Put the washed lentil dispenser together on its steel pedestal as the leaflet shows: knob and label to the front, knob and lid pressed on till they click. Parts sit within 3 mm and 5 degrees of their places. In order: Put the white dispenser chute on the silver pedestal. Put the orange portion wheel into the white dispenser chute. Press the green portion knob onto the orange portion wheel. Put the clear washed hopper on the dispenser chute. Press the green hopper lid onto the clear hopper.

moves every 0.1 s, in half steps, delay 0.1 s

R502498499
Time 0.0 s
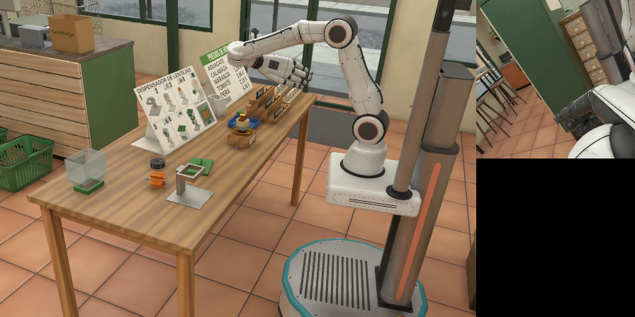C528 R566633706547544577585502447136t521485675i530648677m506649678r482650673l460647646e595574630

hold
Ri501500500m501500500r500485502l500497502
Ri503500500m502500500r501441491l502469509
Ri503500500m503500500r502416458l509424494
Rr503430424l510414454
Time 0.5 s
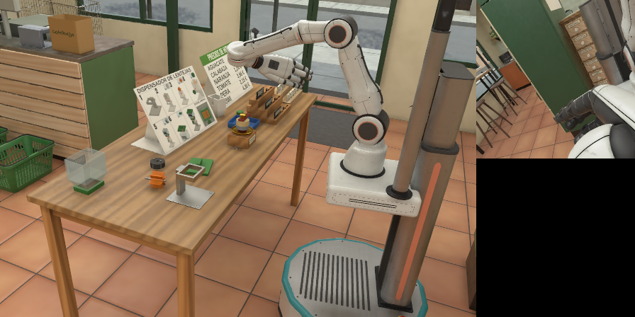C528 R566633706547544577585502447136t521485675i532648677m507649678r483608670l462626654e595574630

Rr501468434l506445436
Rr501494466l501486452
Ri501500500r501500492l500501478
Ri501498501r501501497l501502491
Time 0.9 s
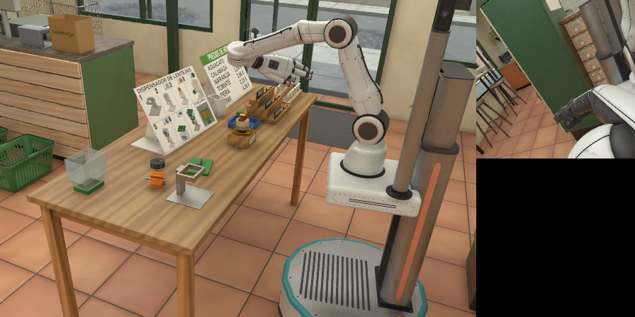C528 R566633706547544577585502447136t521484675i533648677m509649678r485556596l469555591e594574630

R501500502498500505500t500506501i500491501m500494500
R499500503496502511500t500511502i500486501m500488500
R498498505494506519500t500512501i500488500m500488500
R496496509492506524500t500513500i500490499m500488500
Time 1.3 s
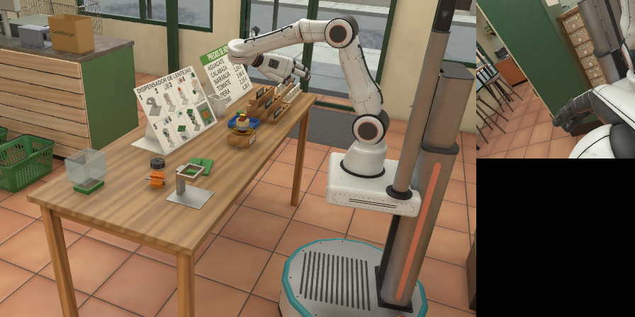C528 R566634706545548575584505446124t521493677i533636678m509640678r486557594l470556585e595574630

R493494513490506530500t500510500i500491500m500488500
R491494513489506532500t500509500i500495500m500490500
R490494516488506533500t500505500i500497500m500495500
R488494517486506534500t500499500i500499500m501500500
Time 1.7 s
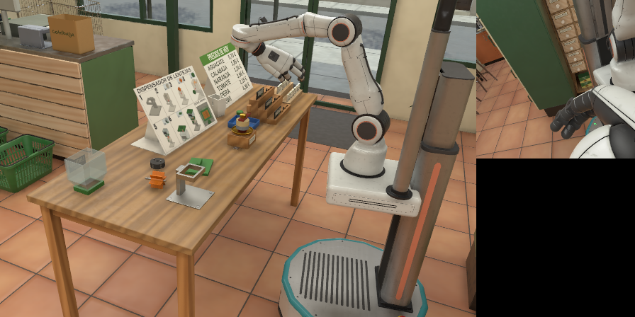C528 R564634709539560570579517441101t521504677i533627678m509627678r486557594l470556585e598573631

R487492518487506536500t500507500i500495500m500496500r500500499l500500498
R486492521489506535500t500501500i500499500m500499500r500499500l501500500
R483490524489506535500t500506500i500497500m500497500r500500499l501500499
R481488525488506533500t500498500i500502500m500501500r500500501l500500501
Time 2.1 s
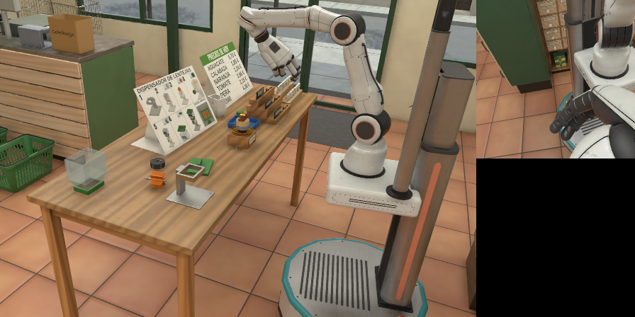C528 R559634713524576560567531433093t522509677i533623678m509624678r486557593l470556584e601572633

R480488526488506533500
R479488529489506535500
R477486530489506535500
R477484530486506534500l501500500
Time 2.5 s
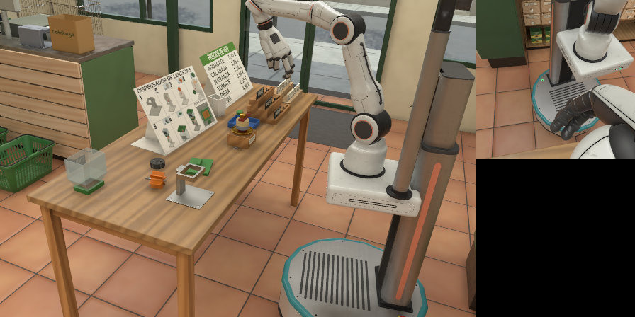C528 R553632719507586551554540426095t521508677i533625678m509625678r486557594l469556585e602573638

R476484532487506536500
R476484532489506535500
R478484531489506535500
R477486530488508533500
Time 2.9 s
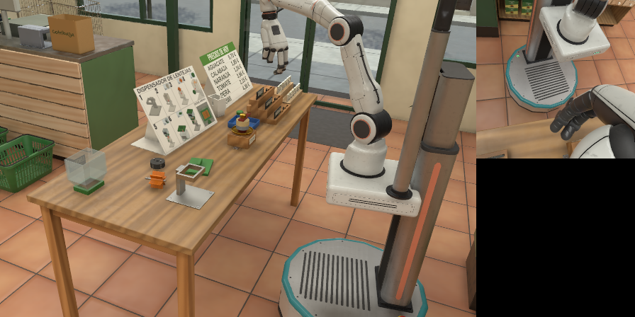C528 R546629725488590542538543418096t521508677i533625678m509625678r486557594l470556585e602576645

R479488529488508533500
R481492525488506533500
R488496522489506532500
R494502514489506528500
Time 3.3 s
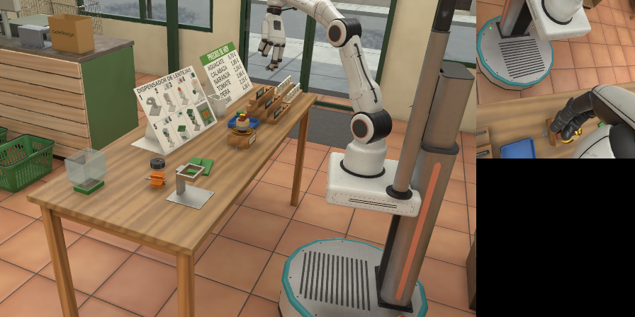C528 R540627731470589534523542412096t521508677i533625678m509625678r486557594l470556585e603579652

R499506507491506522500
R502508504494504519500
R502506499497502513500
hold
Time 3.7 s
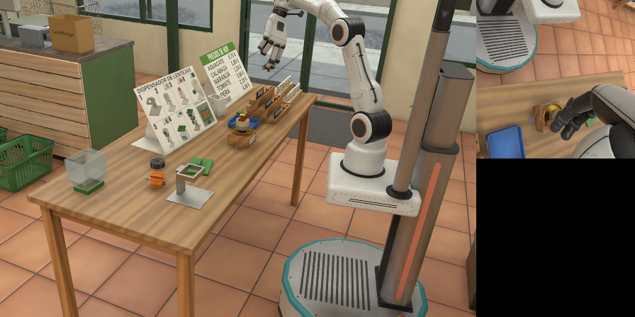C528 R539629733458585530513539409096t521508677i533625678m509625678r486557594l470556585e607579654

hold
R502498499500500500500
hold
hold
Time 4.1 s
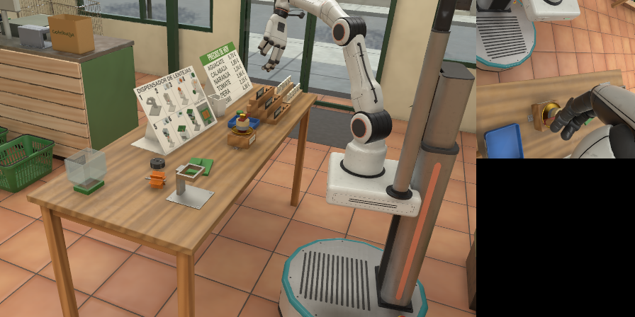C528 R539629733457585530512538408096t521508677i533625678m509625678r486557594l470556585e608578653

B505498500
B517494500
B532489500
B542485499
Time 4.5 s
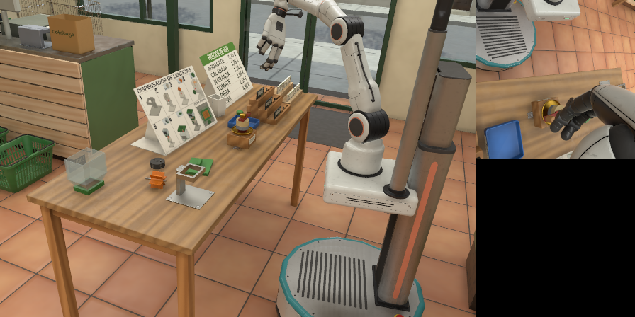C528 R537629734457585530512539409096t521508677i533625678m509625678r486557594l470556585e605578655

R496502500 B544484499
B539486500
B529490500
B513496500
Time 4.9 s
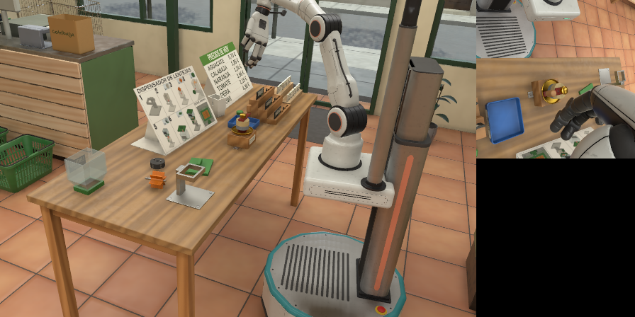C528 R518629746457585530512538408096t521508677i533625678m509625678r486557594l470556585e589578666

hold
hold
hold
hold
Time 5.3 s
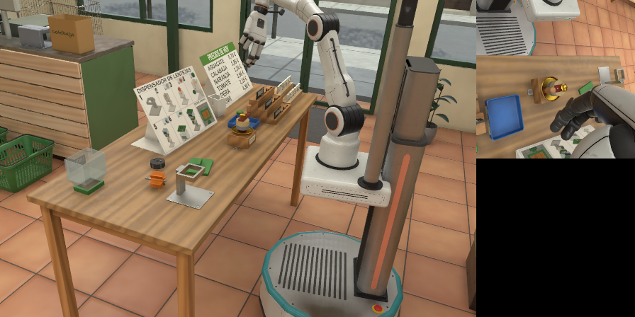C528 R518629746457585530512539408096t521508677i533625678m509625678r486557594l470556585e586578667

hold
hold
R501502497502492499500
R499506498502484499500
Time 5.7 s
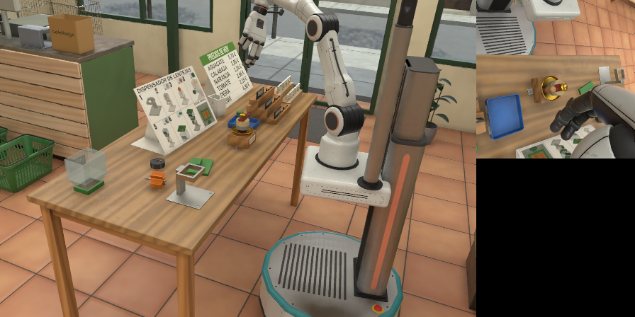C528 R517629746457585530512538408096t521508677i533625678m509625678r486557594l470556585e586578667

R496512500503478496500
R496516502504472495500
R494518501504468495500
R492520502504466494500
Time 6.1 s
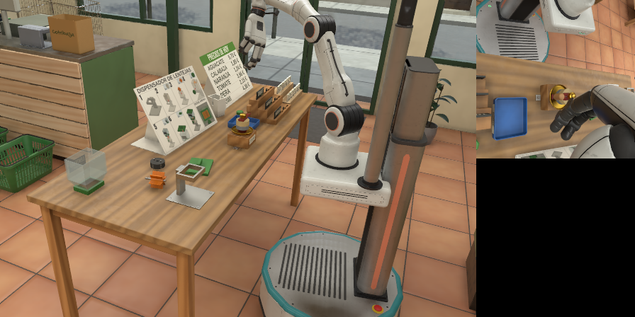C528 R516632747453585524530541414096t521508677i533625678m509625678r486557594l470556585e584580670

R491522505505464493500
R489522505505464493500
R488522504505466493500
R488522504505466493500
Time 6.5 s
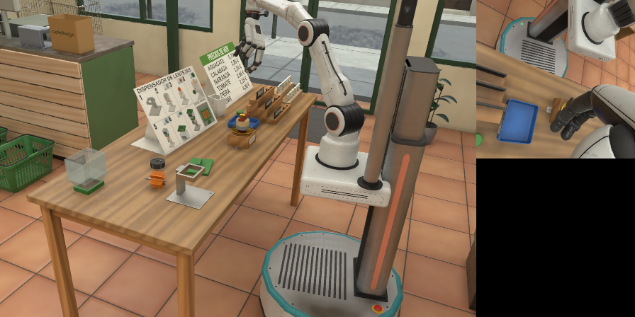C528 R514637747452587513554541427096t521508677i533625678m509625678r486557594l470556585e579585674

R489522505505466493500
R489522505507466492500
R488522506507466492500
R488520506507466492500
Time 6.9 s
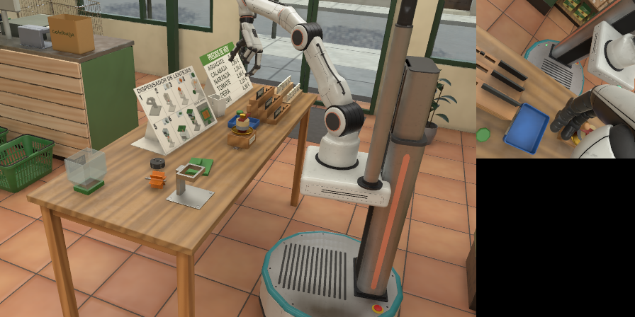C528 R511643748455589504574540446096t521508677i533625678m509625678r486557594l470556585e573589676

R485520505507466492500
R485520505507466492500
R484518508507466492500
R486520507507466492500
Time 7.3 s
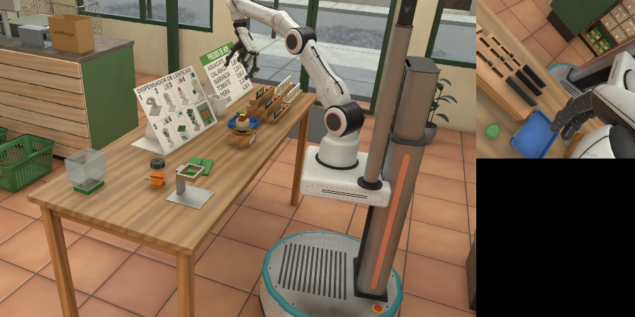C528 R508648750460591496588537470096t521508677i533625678m509625678r486557594l470556585e568593677

R486518507507466492500
R486518507507466492500
R484516508507466492500
R483518506507466492500
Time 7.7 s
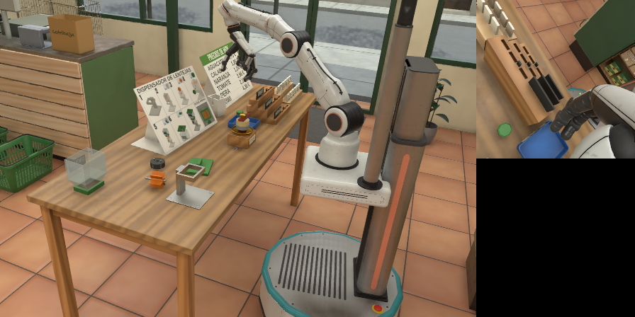C528 R505653751467594490595532496096t521508677i533625678m509625678r486557594l470556585e563597678

R484516508507466492500
R483514506507466492500
R483514506506466490500
R483514506506466490500
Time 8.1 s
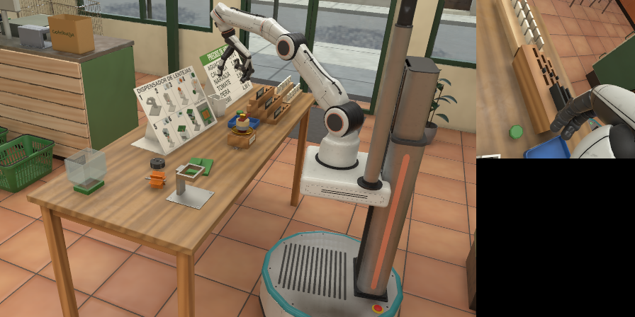C528 R502657753477596487594526523096t521508677i533625678m509625678r486557594l470556585e560599676

R484514508507466492500
R484514508507466492500
R483514506507466492500
R483512506507466492500
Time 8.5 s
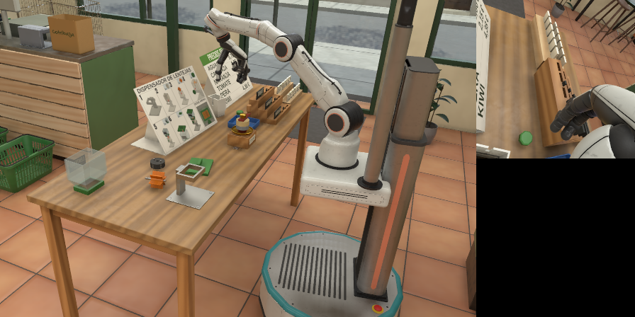C528 R498661755488598485586518548096t521508677i533625678m509625678r486557594l470556585e557600675

R486510507507466492500
R485510505506466490500
R485512505506466490500
R485512505507466492500
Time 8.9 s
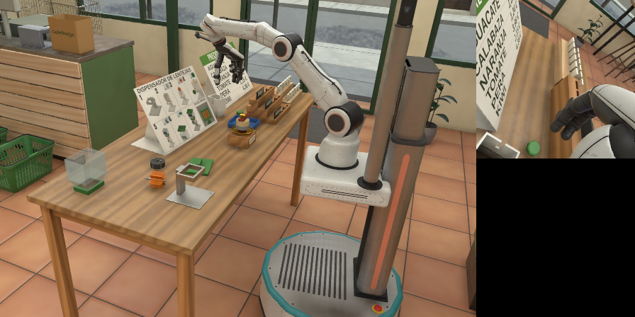C528 R495664757500599487571510570096t521508677i533625678m509625678r486557594l470556585e555599672

R485510505507466492500
R487510505506466490500
R487510505506466490500
R488508504505466493500
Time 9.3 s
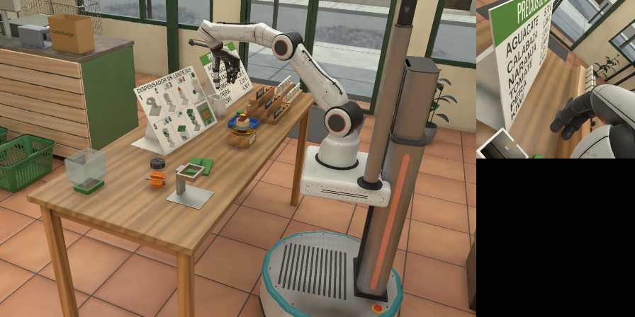C528 R493667759511599492550502586096t521508677i533625678m509625678r486557594l470556585e555597669

R488508504505466493500
R488508504504466491500
R488508504504466491500
R490508503504466491500
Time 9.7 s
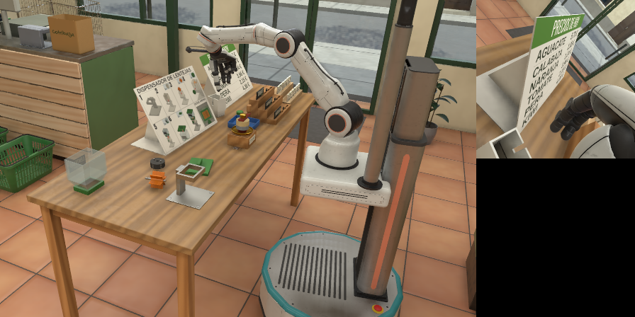C528 R490669760518598497529497596096t521508677i533625678m509625678r486557594l470556585e556594666

R492508502504464491500
R492506502504466491500
R492506502504466491500
R492506502504466491500
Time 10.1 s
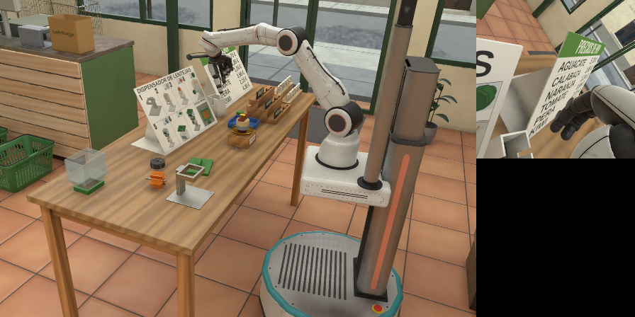C528 R488672762527596506499494600096t521508677i533625678m509625678r486557594l470556585e558591664

R494508501503466492500
R494508501503464492500
R496506500503466492500
R497506499503466492500
